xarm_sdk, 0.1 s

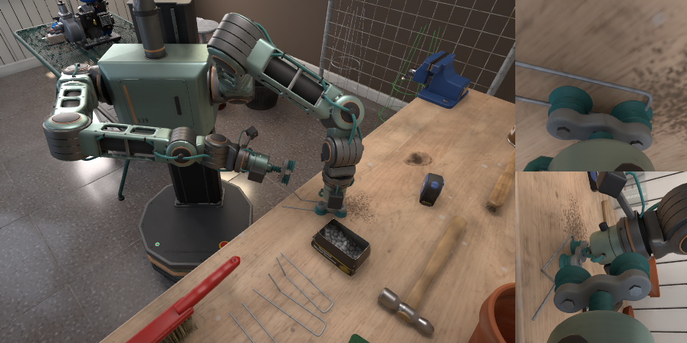R 427 394 84, 18 96 -20, 3 20 98, 40. L 480 494 -10, 16 -1 -99, 14 99 1, 40. Camera 977 326 614, -72 -2 -69, -2 100 0
right.set_servo_cartesian([426.6, 393.8, 83.6, 101.5, 0.1, 169.4])
right.set_gripper_position(850)
left.set_servo_cartesian([480.2, 493.8, -10.3, 179.3, 9.5, 171.8])
left.set_gripper_position(850)

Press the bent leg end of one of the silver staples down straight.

right.set_servo_cartesian([441.0, 428.3, 75.4, 101.5, 0.1, 170.4])
left.set_servo_cartesian([480.6, 492.6, -27.3, 179.8, 9.3, 171.8])
